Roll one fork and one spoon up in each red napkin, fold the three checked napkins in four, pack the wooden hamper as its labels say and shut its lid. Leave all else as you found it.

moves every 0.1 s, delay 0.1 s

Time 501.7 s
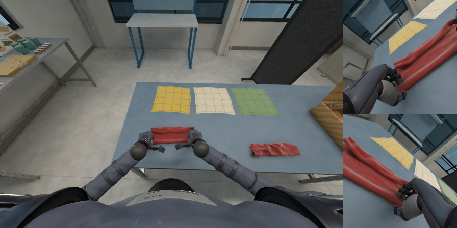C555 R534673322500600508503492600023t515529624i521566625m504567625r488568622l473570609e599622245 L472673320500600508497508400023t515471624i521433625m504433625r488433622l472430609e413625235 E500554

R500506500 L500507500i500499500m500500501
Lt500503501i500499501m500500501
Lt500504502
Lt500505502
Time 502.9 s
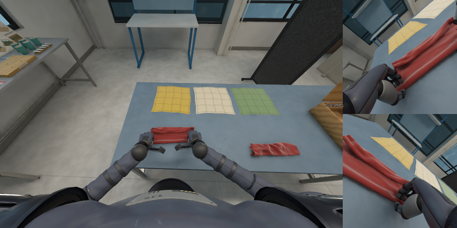C555 R534675323500599510503490599011t516536622i521561624m504564624r488560622l473563610e598623245 L473675321500600510497510401014t515465623i521437625m504436625r488439622l472438609e413625235 E500554

R501501502501500500500t500502500i500498500m500498500r500498500l500498500 L500502502t500496499i500502499r500501500
Rt500502500i500498500m500498500r500498500 L500501503i500502500m500501500l500501500
R501501502t500502500i500498500m500498500r500498500l500498500
R500501502t500502500i500498500m500498500r500498500l500498500 L499500502m500501500r500501500
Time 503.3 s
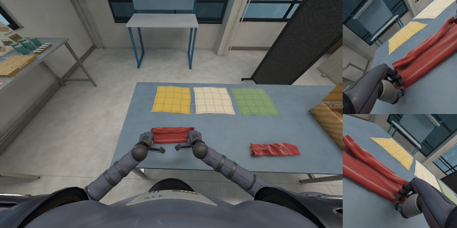C555 R534675324500599511502489599007t516538622i521558624m504562624r488558622l473561609e598623245 L473675321500599511497511401007t516460622i521440624m504438625r488440622l472439609e414625235 E500554

R500501502t500502500i500498500m500498500r500498500l500498500 L499500502t500499500i500502500m500502500r500502500l501501500
R500501502t500502500m500498500r500498500l500498500 L500500502
R500500502t500502500i500498500m500498500r500498500l500498500 L501500502t500498500l500501500
R500500502m500498500r500498500l500498500 Li500501500m500501500r500501500l500502500
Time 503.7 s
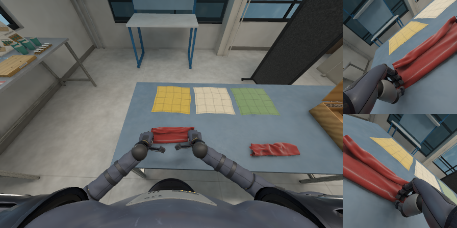C555 R534675324500599511502489599002t516541622i521556624m504559624r488556622l472558610e598623245 L473675322500599511497511401004t516459622i521442624m504440625r488442622l473440609e414625235 E500554

R500500502t500502500i500497500m500498500r500498500 L500500502i500501500m500501500r500501500
Rt500503499i500497499m500498500r500498500l500498500 Lt500498500i500502500m500502500r500502500
Rm500498500 Ll500501500
Rt500504499i500497499r500498500l500498500 Ll500501500
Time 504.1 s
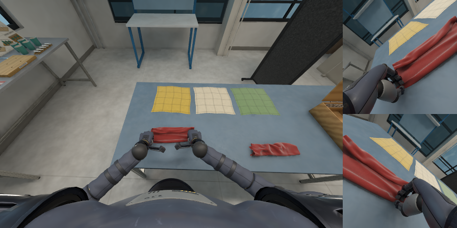C555 R534675325500599511503489599000t516541622i521555625m504557625r488553622l472555610e598623245 L473675322500599511497511401000t516458622i521443624m504441625r488444622l472442609e414625236 E500554

Lt500498500i500502500m500502500r500502500l500502500
Li500502499
Ri500496499m500498500 Lt500497499i500503499l500502500
Rt500504499l500499500 Lm500502499r500501500
hold
Rt500506498i499495498m500498499r500499500 L500499500t500496499i500504499
R500498501498500500500 L500497500499500500500
R500494501496500500500 L500494501497500500500
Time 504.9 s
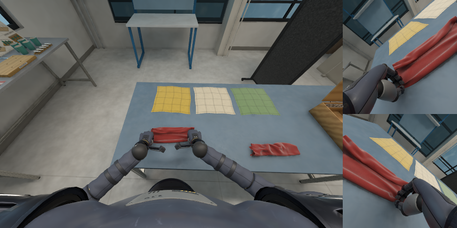C555 R534675325500599511502489599000t516541623i521555625m504556625r488552622l472553610e598623245 L473675322500599511497511401000t516457622i521443625m504443624r488446622l472445609e414625236 E500554

R500491502496500500500t500506498 L500492502496500500500t500495499m500502500r500501500l500501500
R500491503496500500500e502497511 L500490503495500500500
R501491504495500500500 L500490504494500500500t500495498i499505498
R500489505494500500500 L500490505494500500500t500495498m500502499r500501500l500501500
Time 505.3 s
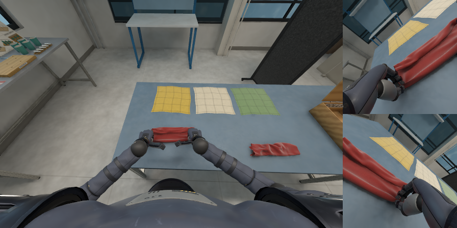C555 R534672325500600506503494600000t516542623i520555625m504555624r488551622l472553610e598622248 L473672323500600506497506400000t516457623i521443625m504444625r488447622l472445609e414625239 E500554

R500489505493500500500 L500490506494500500500e500499517
R500490506493500500500 L500490507493500500500
R502490508493500500500 L501489510492500500500
R504490510493500500500 L503489514492500500500
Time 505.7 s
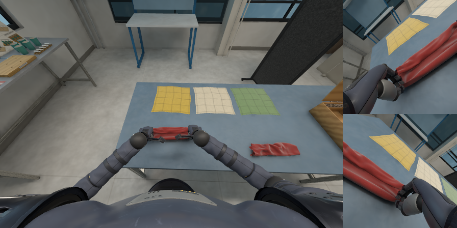C555 R534667327500600496503504600000t516542623i520555625m504555624r488551622l472553610e598621254 L473667325500600496497496400000t515457622i521443625m504444625r488448622l472446609e414625245 E500554

R504490512492500500500 L503490518493500500500
R505491513492500500500 L503492520493500501500
R504494514492500500500 L503494521492500501500
R502496515493500500500 L502496521492500500500
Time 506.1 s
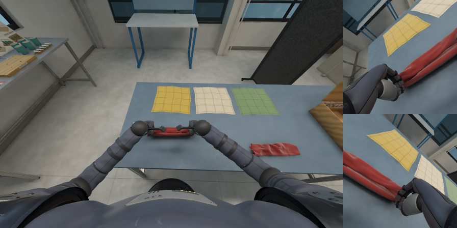C555 R536663331500599485503515599000t516542623i520555625m504555624r488551622l472553610e597620261 L474663332499599485497485401000t515457622i521443625m504444625r488448622l472446609e419625256 E500554

R501499516493500500500 L501498520493500500500
R501501516493500500500 L500501519493500500500
R500502516493500500500 L500503518493500500500
R500503516493500500500 L500503517494500500500
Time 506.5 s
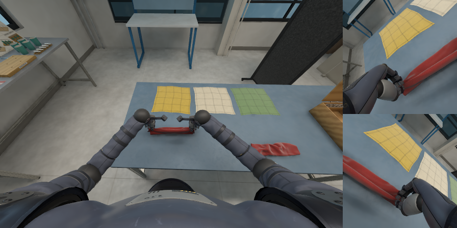C555 R537662337500597475502525597000t516542623i520555625m504555624r488551622l472553610e593618269 L475662339499597475497475403000t515457622i521443625m504444625r488448622l472446609e424623267 E500554

R501504516494500500500 L501503516494500500500
R501505515494500500500 L500504516494500500500
R500506514495500500500 L500506515495500500500
R500507512495500500500 L500508513495500500500
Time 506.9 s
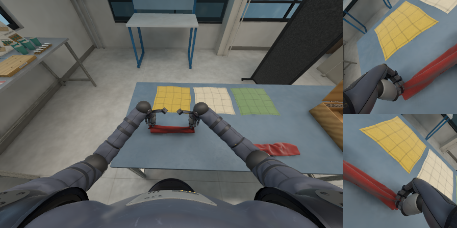C555 R537664344499593464502536593000t516542623i520555625m504555624r488551622l472553610e589616276 L475664347499593464497464407000t515457622i521443625m504444625r488448622l472446609e429621276 E500554

R500508510496500500500 L500508510496500500500
R500507509497500500500 L500507508497500500500
R500504505 L500504505
hold
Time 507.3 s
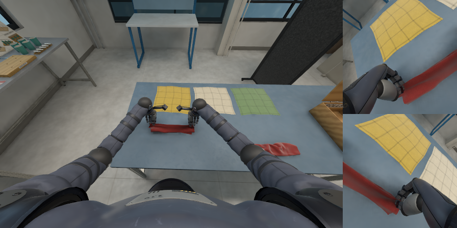C555 R537667348499591458502542591000t516542623i520555625m504555624r488551622l472553610e585615281 L475667351499591458497458409000t515457622i521443625m504444625r488448622l472446609e432619281 E500554

hold
hold
hold
hold
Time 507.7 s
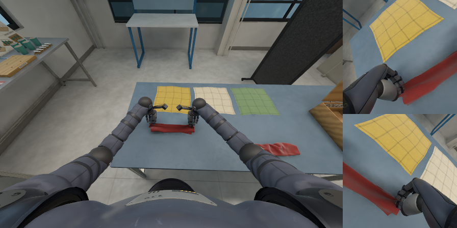C555 R537667349499591458502542591000t516542623i520555625m504555624r488551622l472553610e584615281 L475667352499591458497458409000t515457622i521443625m504444625r488448622l472446609e432618281 E500554

hold
hold
hold
hold
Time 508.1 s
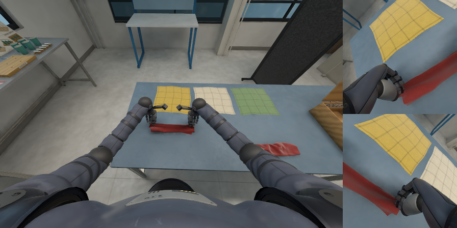C555 R537668349499591458502542591000t516542623i520555625m504555624r488551622l472553610e584615281 L475668352499591458497458409000t515457622i521443625m504444625r488448622l472446609e432618281 E500554

hold
R500500500499500500500
R500499499498500500500 L500499499498500500500
R500498499498500500500 L500498498497500500500
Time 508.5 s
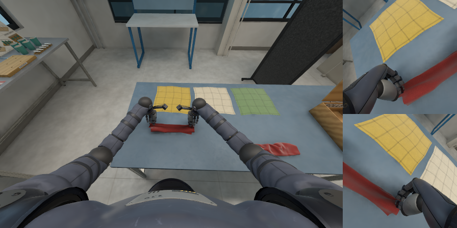C555 R537668349499590457502543590000t516542623i520555625m504555624r488551622l472553610e584615281 L475668351499591458497458409000t515457622i521443625m504444625r488448622l472446609e432618281 E500554

R501497499497500500500 L500497497497500500500
R501497498496500500500 L500496497496500500500
R500497496496500500500 L500496496495500500500
R500497495495500500500 L500497494495500500500
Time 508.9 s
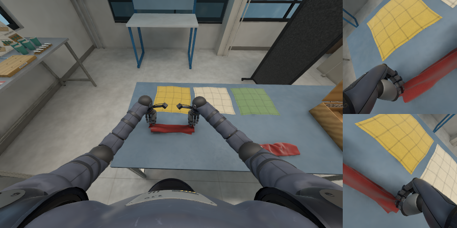C555 R537666348499588453502547588000t516542623i520555625m504555624r488551622l472553610e584614283 L475666350499588453497453412000t515457622i521443625m504444625r488448622l472446609e433618282 E500554

R500496495495500500500 L499497492495500501500
R500497494495500500500 L499497492494500501500
R499498493495500500500 L500499491494500500500
R500499492494500500500 L500500490494500500500
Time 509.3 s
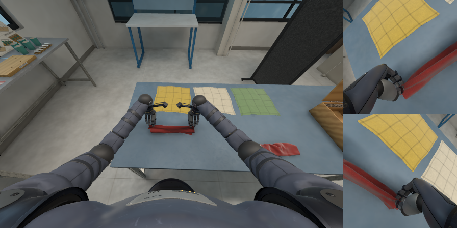C555 R537665345499585447502553585000t516542623i520555625m504555624r488551622l472553610e583614284 L475665347498584446498445416000t515457622i521443625m504444625r488448622l472446609e434617284 E500554

R500500491494500501500 L499500488494500500500
R499500489495500500500 L499501486494500500500
R498501487495500500500 L498502484494500500500
R496502485495500500500 L497503483495500500500
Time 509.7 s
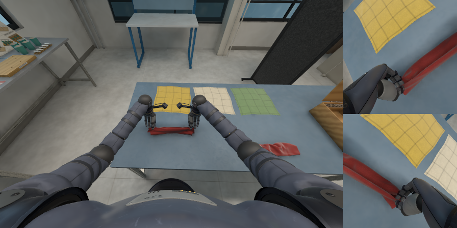C555 R537665341499580440502560580000t516542623i520555625m504555624r488551622l472553610e583614284 L474665341498579438498438421000t515457622i521443625m504444625r488448622l472446609e434618283 E500554

R496503484495500500500 L496503483495500500500
R496503484495500500500 L498504483496500500500
R498504485496500500500 L499505484
R499504487 L500505485
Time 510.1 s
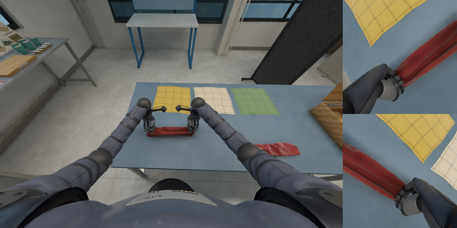C555 R535666334498576435502565576000t516542623i520555625m504555624r488551622l472553610e582615282 L473666333498575434498434425000t515457622i521443625m504444625r488448622l472446609e432620279 E500554

R500505489 L500506486501500500500
R499507490501500500500e506502493 L500507488
R500509491 L500507489501500500500
R500509492501500500500 L500507490
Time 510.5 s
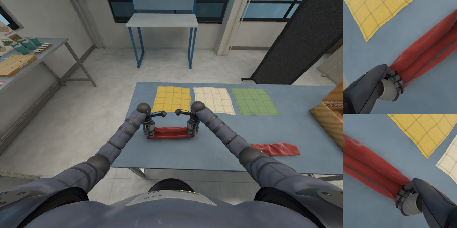C555 R535669329499576435502565576000t516542623i520555625m504555624r488551622l472553610e584617279 L473669328498576435498435424000t515457622i521443625m504444625r488448622l472446609e430622274 E500554

R500509494 L500507491501500500500
R500507495501500500500 L500507493
R500504497 L500504496
R500502499
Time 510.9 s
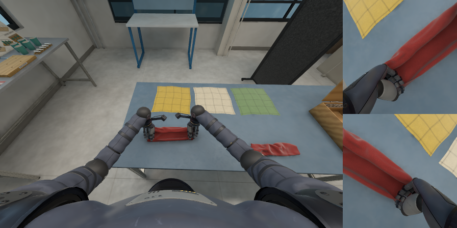C555 R535672327499576435502565576000t516542623i520555625m504555624r488551622l472553610e585618276 L473672324498576435498435424000t515457622i521443625m504444625r488448622l472446609e429624270 E500554

hold
hold
hold
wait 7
R500497501 L500498501
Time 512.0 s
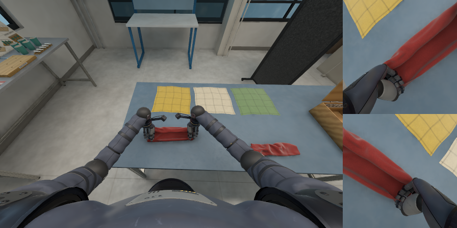C555 R535672327498576435502565576000t516542623i520555625m504555624r488551622l472553610e585618275 L473672324498576435498435424000t515457622i521443625m504444625r488448622l472446609e429624270 E500554

R500495502499500500500 L500495502499500500500
R500493502498500500500 L500493503498500500500
R500492502497500500500 L500492503498500500500
R500491503497500500500 L500491504497500500500
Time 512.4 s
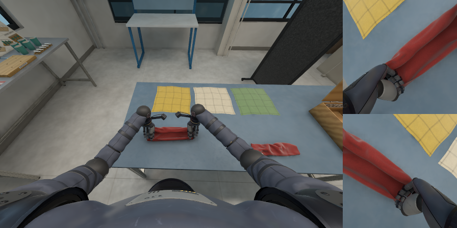C555 R535670327498575434502566575000t516542623i520555625m504555624r488551622l472553610e585618277 L473670325498575434498434425000t515457622i521443625m504444625r488448622l472446609e429623271 E500554

R500490504497500500500 L500490504497500500500
R500490503497500500500 L500490504497500500500
R500489503498500500500 L500489504497500500500
R500489503498500500500 L500489503497500500500
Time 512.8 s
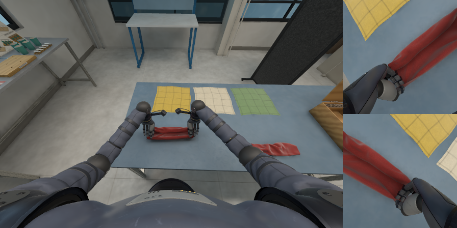C555 R535666329498572431502569572000t516542623i520555625m504555624r488551622l472553610e583616279 L473666327498572431498431428000t515457622i521443625m504444625r488448622l472446609e430622274 E500554

R500490503497500500500 L500490503497500500500
R500491503497500500500 L500491502
R500491503498500500500 L500492502498500500500
R500492502498500500500 L500492502498500500500
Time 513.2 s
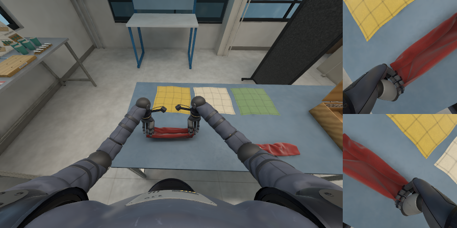C555 R535661330498570428502572570000t516542623i520555625m504555624r488551622l472553610e583615282 L473662328498570428498428430000t515457622i521443625m504444625r488448622l472446609e431620277 E500554

R500494501498500500500 L500493502498500500500
hold
hold
hold
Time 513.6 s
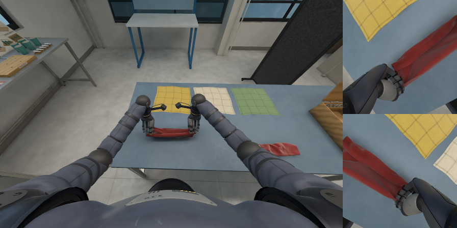C555 R535659330498568427502573568000t516542623i520555625m504555624r488551622l472553610e582614284 L473659328498568427498427432000t515457622i521443625m504444625r488448622l472446609e432620279 E500554

hold
hold
R501501501502500500500 L501501502502500500500
R502502502504500500500 L501503505504500500500
R502503502505500500500 L502504507505500500500
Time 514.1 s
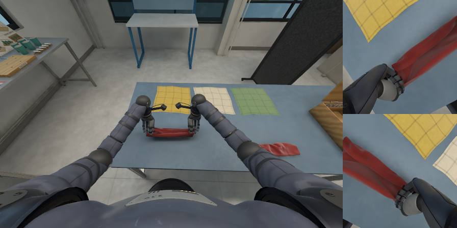C555 R535660331498570428502572570000t516542623i520555625m504555624r488551622l472553610e582614283 L473660329499569428498428431000t515457622i521443625m504444625r488448622l472446609e432620279 E500554

R502504503506500500500 L502504508506500500500
R502505505506500500500 L502504509506500500500
R502505506507500500500 L502504511507500500500
R501504507507500500500 L502504512508500500500
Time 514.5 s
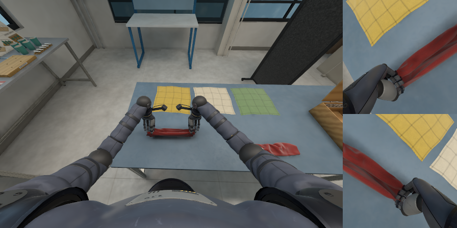C555 R536662333498576434502566575000t516542623i520555625m504555624r488551622l472553610e584615282 L474662333498575434498434425000t515457622i521443625m504444625r488448622l472446609e432620279 E500554

R501503508508500500500 L501503513508500500500
R500502509508500500500 L500503514508500500500e496498502
R500502510508500500500 L500502515508500500500
R500502511508500500500 L500502516508500500500
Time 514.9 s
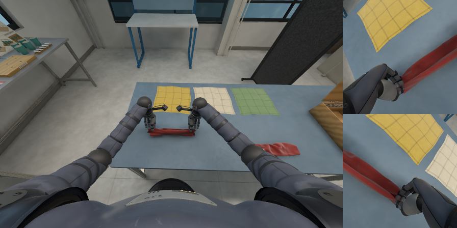C555 R536663337499583444502556583000t516542623i520555625m504555624r488551622l472553610e585615280 L475664339498582443498443418000t515457622i521443625m504444625r488448622l472446609e431619280 E500554

R501502512508500500500 L500502516508500500500
R501503512508500500500 L500503515508500500500
R501505512507500500500 L500504514508500500500
R500507511507500500500 L500506512507500500500
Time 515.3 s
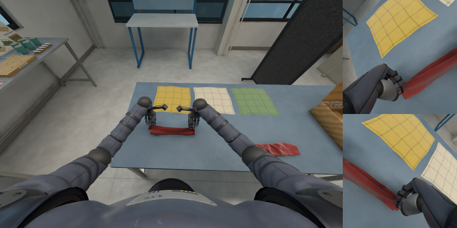C555 R536665342499589454502546589000t516542623i520555625m504555624r488551622l472553610e586615279 L475665346498588453498453412000t515457622i521443625m504444625r488448622l472446609e431619280 E500554

R500507511506500500500 L500507511506500500500
R500507509505500500500 L500507509506500500500
R500506508505500500500 L500506507505500499500
R500504504 L500504504
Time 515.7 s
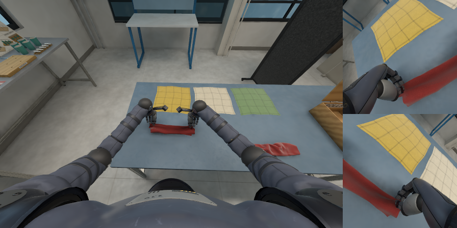C555 R537668347499592460502540592000t516542623i520555625m504555624r488551622l472553610e586616279 L475668351498592460498460408000t515457622i521443625m504444625r488448622l472446609e431619280 E500554

hold
hold
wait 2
R500500500502500500500t500504499i500495499
R500501501504500500500t500498500i500500499m500503500r500505500l500505500
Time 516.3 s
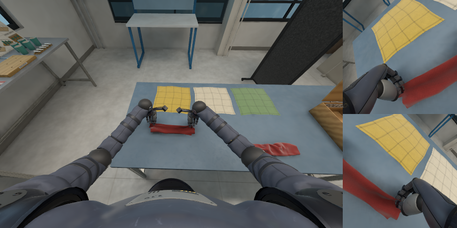C555 R537669348499593463502537593000t516542623i520555625m504555624r488551622l472553610e586616279 L475669352499593462497462407000t515457622i521443625m504444625r488448622l472446609e431619280 E500554

R500502500505500500500t499492501i500505500m500506501r500508500l500509500
R500501500505500500500t499492501i500506500r500508500
R500501499505500500500t500489502i500509501m500507501r500509500l500507500
R500500500505501500500t500494501i500505501l500506500
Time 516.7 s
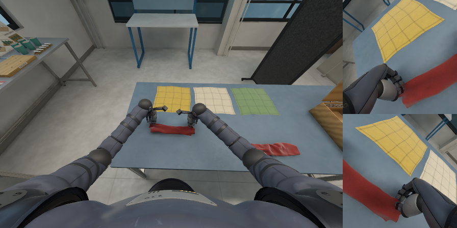C555 R537669348499595469502531595009t515536623i521559625m504560625r488558622l472561610e587617277 L475669352499593462497462407000t515457622i521443625m504444625r488448622l472446609e431619280 E500554

R500497499504500500500t500495500i500505500m500505500r500506500l500506500
R500493499505500500500t500497500
R500490498506500499500t500496500i500503500m500503500r500504500l500503500
R500489497507500499500t500496500i500503500m500503500r500503500l500503500
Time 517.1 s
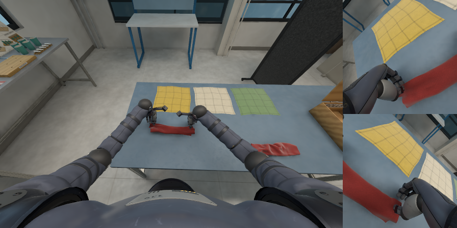C555 R537668348499597476502524597022t515529624i521566625m504566625r488566622l472568610e589618274 L475669352499593462497462407000t515457622i521443625m504444625r488448622l472446609e431619280 E500554

R500490496508500500500
R500492494508500500500t500498500i500502500m500502500r500502500l501503500
R499494491508500500500
R497496487508500500500t500499500i500501500m500501500e509502486
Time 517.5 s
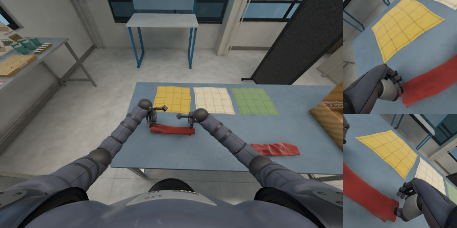C555 R537664347500599487503513599029t515525624i521569625m504569625r487569622l472571610e592618270 L475669352499593462497462407000t515457622i521443625m504444625r488448622l472446609e431619280 E500554

R495497484508500500500m500501500r500501500
R495497482507500500500
R495498482506500500500
R496499485505500500500
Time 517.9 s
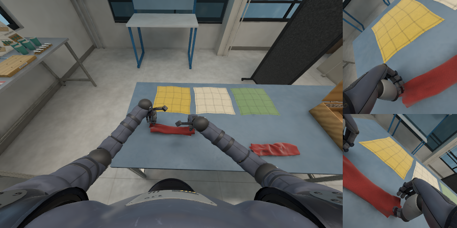C555 R535662341500600499503501600031t515524624i521570625m504570625r487571622l473572610e595620263 L475669352499593462497462407000t515457622i521443625m504444625r488448622l472446609e431619280 E500554

R498500491503500500500
hold
hold
hold
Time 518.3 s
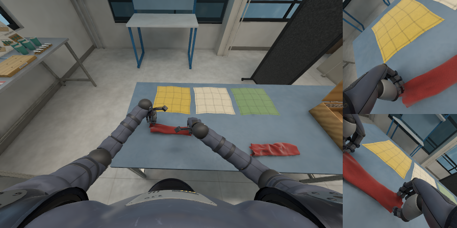C555 R534662337500600504503496600031t515524624i521570625m504570625r487571622l473572610e596621259 L475669352499593462497462407000t515457622i521443625m504444625r488448622l472446609e431619280 E500554

hold
hold
hold
hold
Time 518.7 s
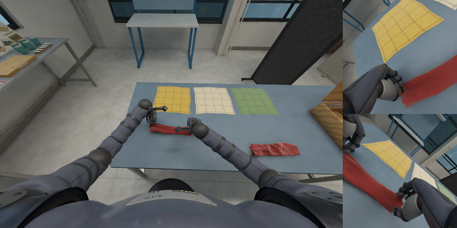C555 R534662337500600504503496600031t515524624i521570625m504570625r487571622l473572610e596621259 L475669352499593462497462407000t515457622i521443625m504444625r488448622l472446609e431619280 E500554

hold
R501504498502500500500t500501500m500499500r500499500l500499500
R502508496503500500500t501500500r500498500l500498500
R503511495504500500500t501504500i500498500
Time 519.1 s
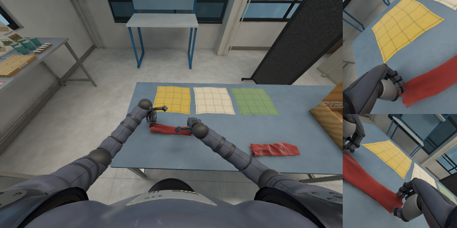C555 R534663337500600505503495600031t515524624i521570625m504570625r487571622l473572610e596621258 L475669352499593462497462407000t515457622i521443625m504444625r488448622l472446609e431619279 E500554

R504512496504500500500t500502500m500498500r500498500
R503514496504500500500t500503500
R502515497504500500500t500499500i500501500m500499500
R501515498503500500500t500499500i500499500
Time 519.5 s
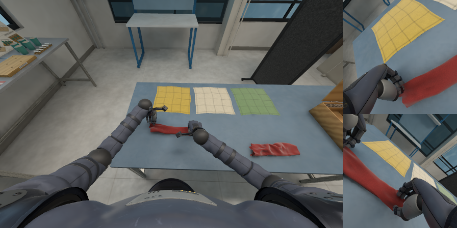C555 R535667336500600509503491600026t515527624i521568625m504568625r487568622l473571610e597622254 L475669352499593462497462407000t515457622i521443625m504444625r488448622l472446609e431619280 E500554

R500513499i500499500
R499511500
R499510500
hold
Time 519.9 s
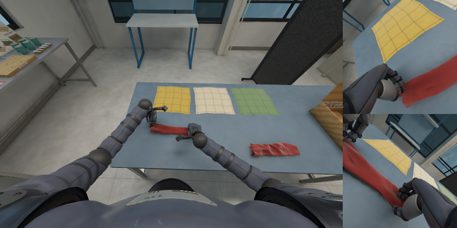C555 R536673335500599513503487599026t515526624i521567625m504568625r488568622l473571610e596623251 L475669352499593462497462407000t515457622i521443625m504444625r488448622l472446609e431619280 E500554

R501504499
hold
hold
Rt501500500m500499500r500494500l500494500
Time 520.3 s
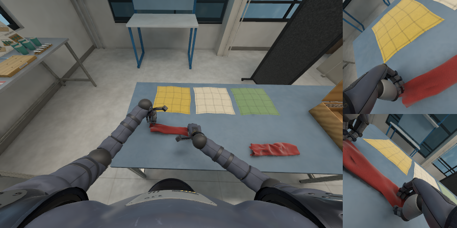C555 R535674336500599513502487599026t515527624i521567625m504568625r488568622l473571610e596623251 L475669352499593463497463407000t515457622i521443625m504444625r488448622l472446609e431619280 E500554

R501504501501500499500t501505499i500497499m500498499
R501504502502500499500t501508498i500496499m500498499r500496500
R501503502502500500500t501508498i500496499e501500500
R501502502502500500500m500499500e502499500
